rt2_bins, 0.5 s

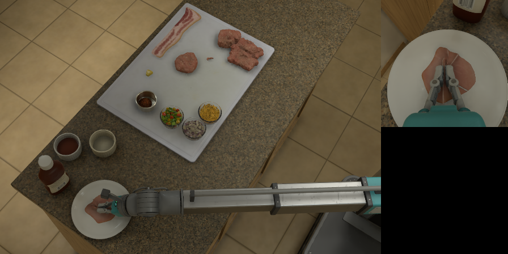R 716 -936 26, 36 -72 -59, -90 -44 -1, 3. Camera 971 -494 1443, -42 -23 -88, -56 83 5

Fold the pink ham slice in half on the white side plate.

0 128 128 167 128 128 128 234
